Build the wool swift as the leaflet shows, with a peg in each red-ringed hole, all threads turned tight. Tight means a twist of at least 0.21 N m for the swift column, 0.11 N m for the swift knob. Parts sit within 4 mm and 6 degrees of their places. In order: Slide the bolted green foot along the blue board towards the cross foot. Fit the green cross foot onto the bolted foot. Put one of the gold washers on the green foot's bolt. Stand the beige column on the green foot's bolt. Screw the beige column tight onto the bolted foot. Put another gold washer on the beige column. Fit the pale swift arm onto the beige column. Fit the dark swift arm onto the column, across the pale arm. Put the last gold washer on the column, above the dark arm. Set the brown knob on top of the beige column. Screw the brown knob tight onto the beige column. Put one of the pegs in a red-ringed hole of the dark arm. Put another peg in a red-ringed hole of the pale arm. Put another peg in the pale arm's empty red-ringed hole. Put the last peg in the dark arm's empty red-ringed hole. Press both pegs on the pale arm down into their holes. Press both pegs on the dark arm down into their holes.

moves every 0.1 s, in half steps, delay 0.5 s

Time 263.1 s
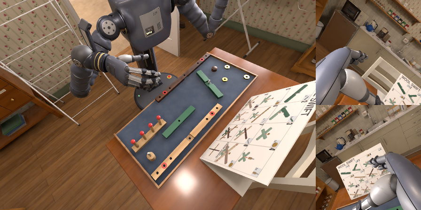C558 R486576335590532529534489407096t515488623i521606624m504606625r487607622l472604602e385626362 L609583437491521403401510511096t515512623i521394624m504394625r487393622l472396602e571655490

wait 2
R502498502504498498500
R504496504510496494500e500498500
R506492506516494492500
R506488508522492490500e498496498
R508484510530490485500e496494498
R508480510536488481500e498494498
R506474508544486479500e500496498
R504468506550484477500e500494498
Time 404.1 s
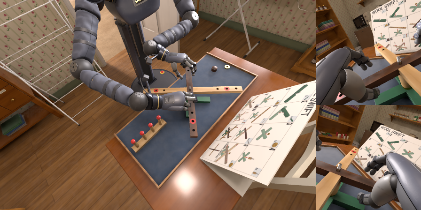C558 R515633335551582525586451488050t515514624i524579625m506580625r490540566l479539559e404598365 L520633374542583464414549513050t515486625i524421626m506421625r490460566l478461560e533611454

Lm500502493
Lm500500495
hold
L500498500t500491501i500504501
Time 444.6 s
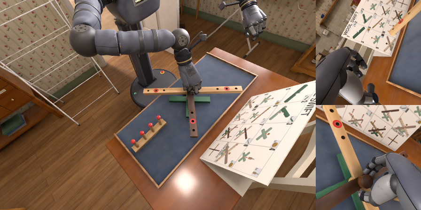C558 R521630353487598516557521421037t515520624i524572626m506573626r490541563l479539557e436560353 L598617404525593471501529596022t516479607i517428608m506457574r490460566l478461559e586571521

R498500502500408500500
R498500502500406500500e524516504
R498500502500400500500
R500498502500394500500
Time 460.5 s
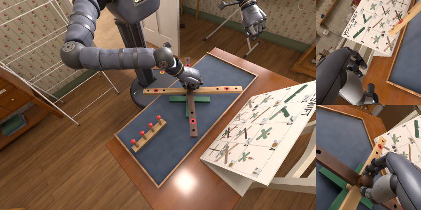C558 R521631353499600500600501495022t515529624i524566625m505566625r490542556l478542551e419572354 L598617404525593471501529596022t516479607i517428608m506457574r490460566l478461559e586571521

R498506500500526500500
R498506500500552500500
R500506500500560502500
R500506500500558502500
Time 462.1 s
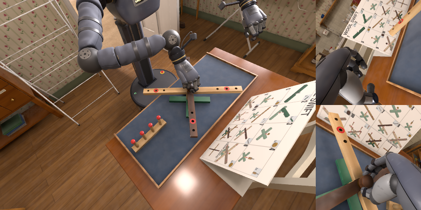C558 R522631354500600500553500415022t512529624i524565625m505566625r490542556l478542551e428581356 L598617405525593471501529596022t516479607i517428608m506457574r490460566l478461559e586571521

R496506498500506502500
R496506496502528502500
R498506496502550500500
R496506496500560502500t512533486i497483494m499482493e550510515
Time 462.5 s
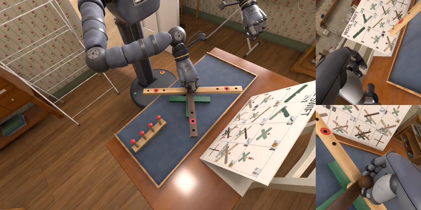C558 R522631354501600500534500406022t511529624i524564625m506567625r490543556l478542551e434582357 L598617405525593471501529596022t516479607i517428608m506457574r490460566l478461559e586571521

R496504498500558502500
R496504500500538500500
R498504502500516500500
R500504500
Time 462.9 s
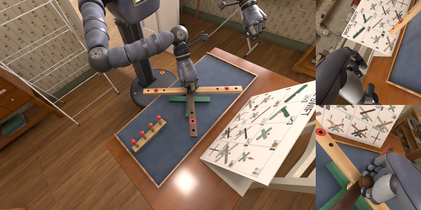C558 R522631354500600501522501402021t514529624i524563625m506567625r490543556l478542551e436583358 L598617405525593471501529596022t516479607i517428608m506457574r490460566l478461559e586571521

hold
hold
Rt506525491i498490496m499488495
Rt502509498i499496499m500496499
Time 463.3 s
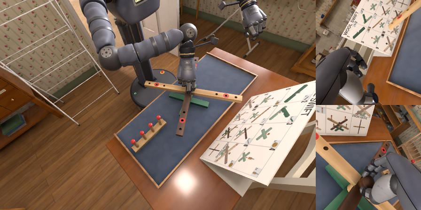C558 R521631353501600500490500401020t515529624i524562625m506566625r490543556l478542551e445585361 L598617404525593471501529596022t516479607i517428608m506457574r490460566l478461559e586571521

Rt500499500i500501500m500501500
Rt500498500i500502500m500502500
Rt500497500i500503500m500503500
Rt500496500i500504500m500504500
Rt500491500i500510500m500508500r500499502l501498502
Rt500493500m500505500r500498506l500499503
Rt500496500r500498506l501498506
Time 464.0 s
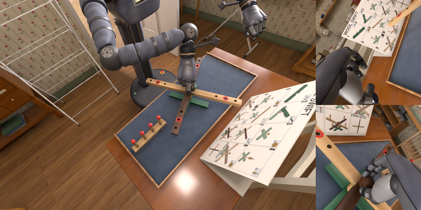C558 R522631353500600500489500401023t515527624i524563625m506567625r490543556l478542551e446585361 L598617404525593471501529596022t516479607i517428608m506457574r490460566l478461559e586571521

Rr500500502l500499504
Ri499501500r500500502l500500503
Rr500499503l500500502
Ri500501500
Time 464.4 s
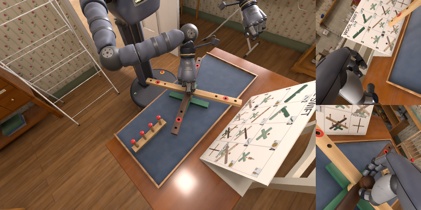C558 R522632353500600500489500401033t515522624i524569625m506573625r490542557l478541552e446585361 L598617404525593472501529596022t516479607i517428608m506457574r490460566l478461559e586571521

Ri500500501r500500502
Rr500501502l501500501
Lt501499500i500499500
Lt513493503i500493503m500500506r500500501
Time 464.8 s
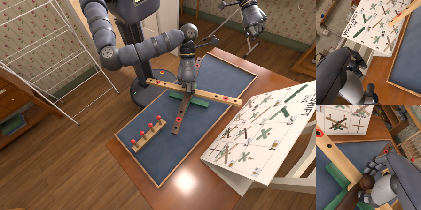C558 R522632353500600500489500401042t515518624i524575625m506575625r490541562l478540557e446585361 L598617404525593471501529596022t516479607i517428608m506457574r490460566l478461559e586571521

Lt537475501i501470508m499490531r500500517l501501506
Lt547456490i502444498m497447550r497473548l497492530
Lt536443475i509443487m498403528r493422545l487458544
Lt507442466i508466485m500404493r493403513l479424522
Lt489459474i507489492r496426483l482431497
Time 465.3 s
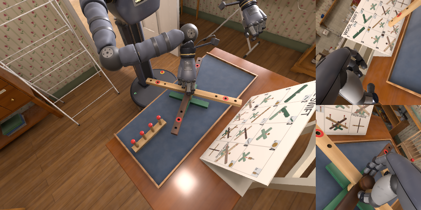C558 R522632353500600500489500401042t515518624i524575626m506575625r490541566l479539559e446585361 L598617404525593471501529596022t517479607i517427608m506457574r490460566l478461559e586571521

Lt487479486i503495495m501489492r500475487l493467488
Lt493497501i498506506m500509506r501497497l498491493
Lt497514510i491536524m499544520r501521512l500504503
Lt490529514i491570528m500586501r504570510l507538512
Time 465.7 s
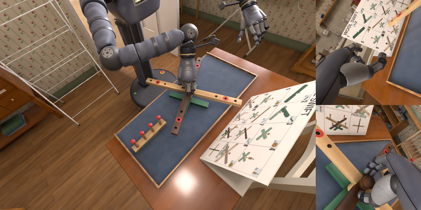C558 R522632353500600500489500401042t515518624i524575626m506575625r490541566l479539559e446585361 L598617404525593472501529596039t571427594i522365605m503382625r485408621l469438602e586571521

Lt479540508i495576515m502589464r506592475l517571493
Lt468544495i500555501m502555454r506569451l518565466
Lt475531493i501523497r503526456l505535460
Li500506499r501503481l505507477
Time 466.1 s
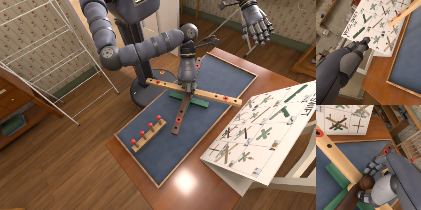C558 R522632353500600500489500401042t515518624i524575626m506575625r490541566l479539559e446585361 L598617404525593471501529596023t558399577i524364605m504359613r483364605l458385592e586571521

Lt496504498i500502499m500501494r500500494l503500491
Rt500503500i500498500m500498500 L498500498t498502499i500505499m500500495l501500495
Rt500505500i500497500r500500499 L488500492500504506500l501499497
R498498500500498500500t500502500i500498500r500499500 L474502484500508514500i501504499
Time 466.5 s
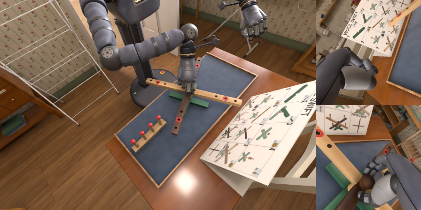C558 R522632353500600500489500401042t515518624i524575626m506575625r490541566l479539559e446585361 L598617404525593471501529596000t531445584i517446626m506456583r490460578l473460576e586571521

R496496500500484500500t500505499i500497499m500498499r500500499 L460504477498510522500i500502500
R494496500500470500500t500499500i500501500m500499500r501500500 L451508471499512530500
R494496500500464500500i500501500r500501500 L445508467499514532500
R496498500500464500500r500500501 L441506465499514532500i500499500
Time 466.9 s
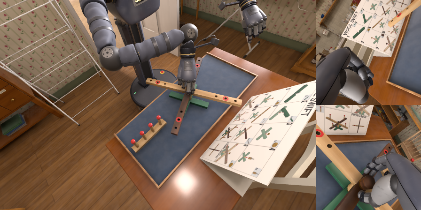C558 R522632353500600500489500401039t515519624i524574626m506574625r490541566l479539559e446585361 L597617404524593471502529596000t522455581i517450625m506457575r490460567l477462560e586571521

R498500500500464500500 L441508465501514534500
R500500500500462500500 L443508465501516534500
R500500500500462500500e468486491 L441510465499516534500
R500500500500464500500 L441510465499514534500i500498501
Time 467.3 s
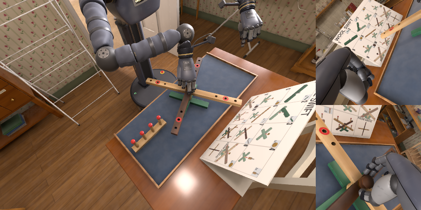C558 R521631354500600500504500400035t515522624i524572625m506572625r490540566l479539559e442585360 L588619398504595469504530595000t521456580i517454624m506456575r490460567l478461560e587572516

R500498500500464498500 L439514465499514534500
R498500500500466500500 L439520463499514534500
R498500500502478500500 L437532463499514534500
Rr500500499 L437542463499514532500e465554447
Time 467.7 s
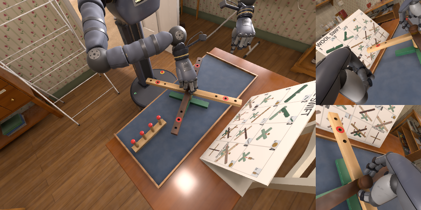C558 R521631353500600500531500405037t515521624i524573625m506573625r490540567l479539559e435583358 L574620391477593470507532594000t521456580i518455624m506456575r490460567l478461560e586577508

R500500500 L441552467498512528500e461552449
L445558469500510522500
L452564475500506518500
L460564479498506514500
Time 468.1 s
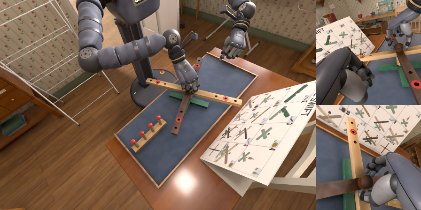C558 R520631354500600500555500417037t515521624i524573625m506572625r490540567l479539559e428580356 L558625382448581474509535593000t521456580i518453624m506456575r490460567l478461560e580590495

L470554485500504510500
L476540488500502506500
L486522494
hold
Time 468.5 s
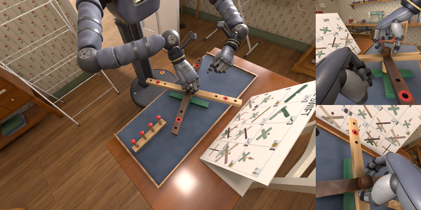C558 R520631354500600500556500417037t515521624i524573625m506572625r490540566l479539559e427581356 L546635376433571478510537592000t521456580i518453624m506456575r490460567l478461560e573598486

L502500500500500500500
hold
hold
R500500500498500500500t500504500i500496500m500497500 L490512502
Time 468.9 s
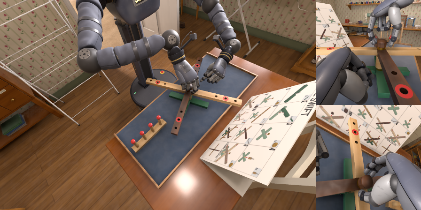C558 R520631353500600500555500417037t515521624i524573625m506572625r490540566l479539559e427581356 L540645372428566480509538592000t521456580i518452624m506456575r490460567l478461560e565606479

R500498502t500512500i500488500m500489500 L480526504
Rm500489500 L474534506
Rt500503499i500499499m500500499 L476532504
Rt501514495i499495497m500495496r500500498l500500498 L480524504e494506502
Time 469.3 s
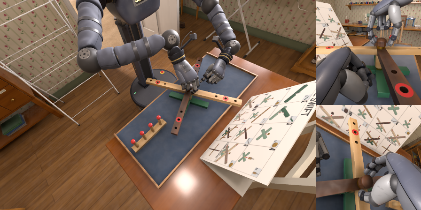C558 R520631354500600500555500417037t515521624i524573625m506572625r490540566l479539559e427581356 L540646372428566480509538592000t521456580i518452624m506456575r490460567l478461560e564607478

Rt503527489i498489495m499489494r500500497 L486516502e496502498
Rt503531487i498485495m499485494r500500497l501500497 L494512502
R500498498t503529488r500500497 L496510500
Rt503530488i497484495m500483494r500500497l501500498 L500506500
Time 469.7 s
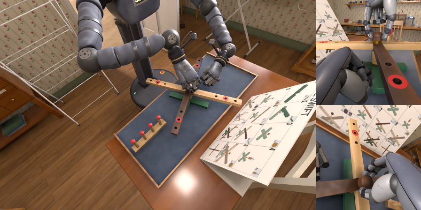C558 R521631354500600499555500417025t515526625i524565626m506567626r490540566l479539559e428581356 L536651373428566480509538592000t521456580i518452624m506456575r490460567l478461560e562609479

R500498498r500500497l500500498 Li499499500
Rr500500497l500500498
R498500498
Rr500501497l500501498 Li499498501
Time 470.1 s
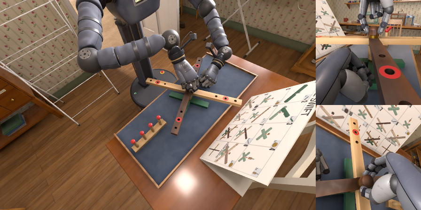C558 R520631354500600500556500417022t515530623i524566625m506568624r490540563l479539557e428581356 L533655373428566480509539592000t521456580i518453624m506456575r490460567l478461560e560611479

R498502498
hold
Ri498485495r499501499l500501499
hold
hold
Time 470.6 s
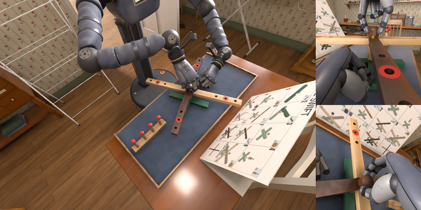C558 R521631354500600499556499417022t515529624i523565625m506567625r491540559l479540554e427581356 L533655373428566480509539592000t521456580i517453624m506456575r490460567l478461560e560611478

R500502498500516500500r500502499l500501499
R500502500500532500500
R500502498502538500500e532502503 Li499500500
R498502498502536500500
R498502498500522500500t508531488m499482493 Li500499500
hold
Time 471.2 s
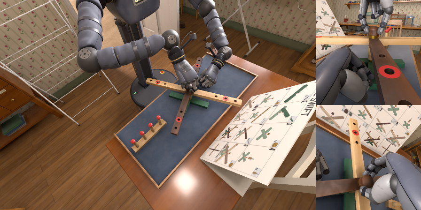C558 R521631354500600499556499417022t515529624i524565625m506567625r490542557l478541552e427581356 L533655373428566479509539592000t521456580i517452625m506456575r490460567l478461560e560611479

Rt512531487m499481492
R496502498502502502500 Li499497501
Li499498501
Li499497501
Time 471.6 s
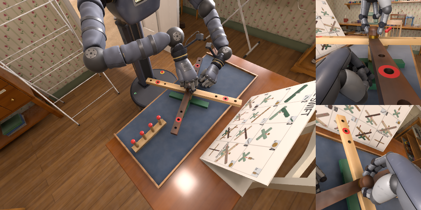C558 R521631354501600499534499406022t510529623i524564625m507568625r490543556l478542551e433582357 L533655374428566479509539592000t521456580i517452625m506456575r490460567l478461560e560611479

R496502498500504502500t513531487i497487496 Li499498500
R496502498500514502500
R498502498500524500500 Li499500500
R498502498502528500500t514532487 Li499495502
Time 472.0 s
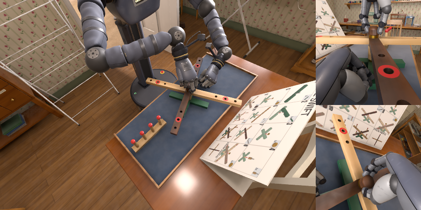C558 R521631354501600499531499405022t510529623i524563624m508568625r490543556l478542551e434582357 L533655373428566479509539592000t521456580i517453624m506456575r490460567l478461560e560611479

R496502498502528502500 Li499496501
R496502498502520502500t517532486 Li500501500
hold
R498502500500504500500t519532486 Li500503499
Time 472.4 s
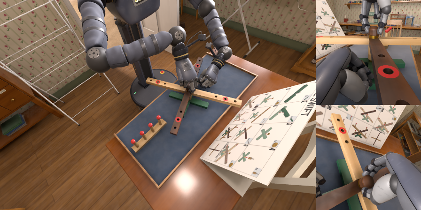C558 R521631354500600499528499404022t510529623i524563625m508568625r490543556l478542551e435582357 L533655373428566479509539592000t521456580i517451624m506456575r490460567l478461560e560611479

Li500504499
Rt520532485m498480491
Rt514525491i497490497m498485494 Li501505498
Rt506509498i499497499m499495498
